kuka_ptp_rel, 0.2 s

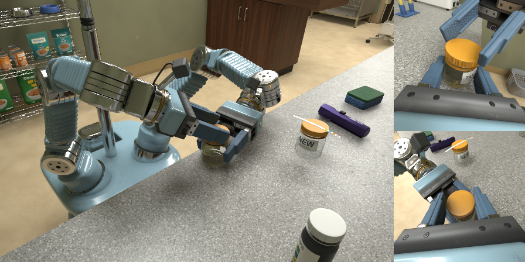R joints -47 28 -54 58 58 74 115, 601 -33 995, 42 77 -47, 88 -48 0, 54. L joints -5 30 16 65 44 62 101, 601 -32 942, 17 -95 -26, -98 -18 0, 57. Torso joints 242. Camera 923 -387 1312, -60 56 -57, 67 74 3

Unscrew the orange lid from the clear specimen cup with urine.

R: PTP_REL {A1 10.82, A2 6.01, A3 5.72, A4 -13.69, A5 5.48, A6 12.19, A7 -0.93}
R: GRIP(43.8)
L: PTP_REL {A1 -0.06, A2 2.44, A3 0.21, A4 -4.27, A5 -0.87, A6 4.61, A7 0.36}
L: GRIP(47.4)
